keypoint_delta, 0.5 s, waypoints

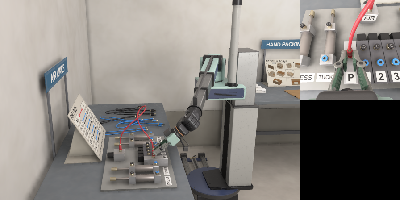R 24 688 1421, -75 66 -5, -6 0 100, 12. Base. Camera 1591, 0 28 96, 100 1 0

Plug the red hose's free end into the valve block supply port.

R499518500500502513501502490 B500500500
